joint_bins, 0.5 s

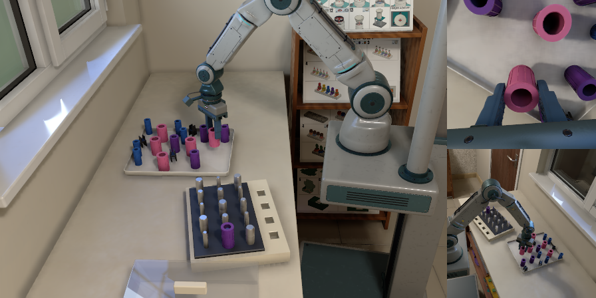R joints -6 36 -12 108 12 37 -63, 548 -28 82, 0 1 -100, 76 -65 -1, 37. Torso joints 505. Base. Camera 152 1232 841, 24 -81 -53, -97 -25 -5

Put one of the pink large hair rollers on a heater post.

106 93 133 126 108 163 135 68 128 128 128 128
